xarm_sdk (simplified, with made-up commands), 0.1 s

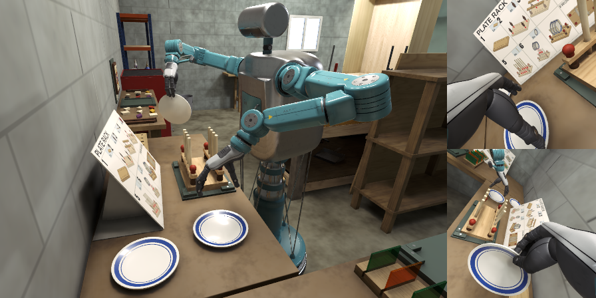R 451 -170 288, 1 1 -100, 45 89 1, 0, tips 16 41 123, 23 56 124, 6 55 123. L 401 369 105, 0 0 -100, -100 0 0, 96, tips 15 12 123, 21 -106 124, 4 -106 125. Base. Camera 605 1008 516, -30 -87 -39, -95 32 1
right.set_servo_cartesian([450.8, -170.2, 287.9, 179.4, 0.1, 153.1])
right.set_gripper_position(0)
right.move_thumb(15.7, 41.2, 122.6)
right.move_index(23.5, 55.6, 123.9)
right.move_middle(5.7, 55.4, 123.4)
left.set_servo_cartesian([400.9, 369.0, 104.9, 179.8, 0.0, -89.9])
left.set_gripper_position(850)
left.move_thumb(15.2, 12.0, 123.1)
left.move_index(21.2, -105.7, 124.2)
left.move_middle(4.1, -106.2, 125.3)
base.move(0.0, 0.0, 0.0)

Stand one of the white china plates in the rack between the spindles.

right.set_servo_cartesian([443.0, -129.7, 310.0, 175.1, 0.3, 157.1])
right.move_thumb(16.9, 54.3, 117.2)
right.move_index(22.4, 50.1, 121.9)
right.move_middle(6.2, 51.0, 121.4)
left.set_servo_cartesian([401.0, 368.9, 104.6, 179.8, 0.0, -89.9])
base.move(0.0, 0.1, 0.0)
